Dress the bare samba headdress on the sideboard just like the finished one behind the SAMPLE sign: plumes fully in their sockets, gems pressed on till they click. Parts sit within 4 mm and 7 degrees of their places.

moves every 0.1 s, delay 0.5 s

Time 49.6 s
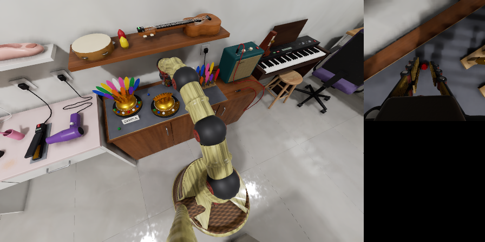C559 R468688461504594535599500487024e504582347

hold
hold
hold
hold
hold
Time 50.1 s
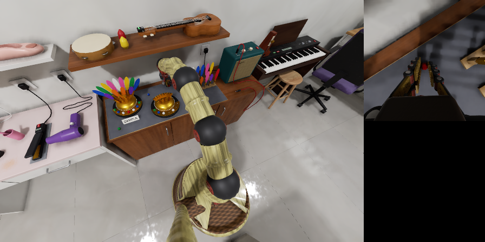C559 R468688461504594535599500487018e504582347

R501491497
R502484492500499500500
R504478481501496500500
R507477469501493500500
R509473459500490501500
R510469454499489501500
R510467453499489500500
R509467453498489499500
R508469452498488499500
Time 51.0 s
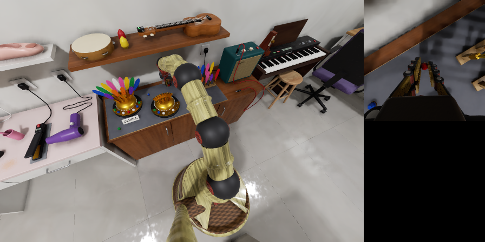C559 R469682455503593537600500491018e505576343

R507473450498488499500
R506480448498488500500
R504487445498488500500
R502499444498488499500
R500509445499488499500
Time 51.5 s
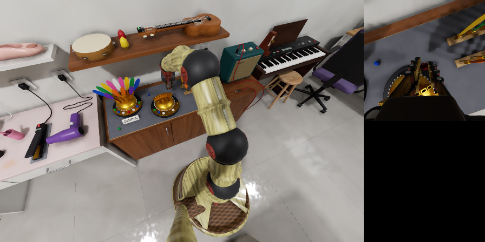C559 R473667431495593537599500512018e513553324

R498520448499488500500
R496526453499489500500
R495531463499491500500
R496532474499494500500
R498527485
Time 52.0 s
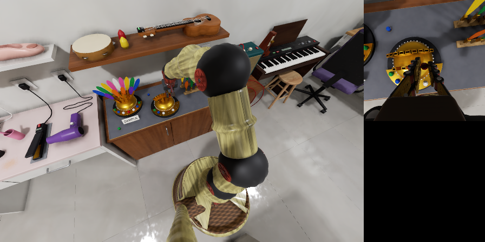C559 R475661403488593534594500534018e520538303

R500519494
R501508499500499501500
hold
R501497499500500500500
hold
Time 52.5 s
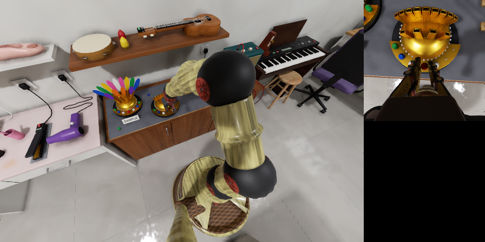C559 R473678383484594531588499548018e520539298

hold
hold
hold
R501500500
R501502501
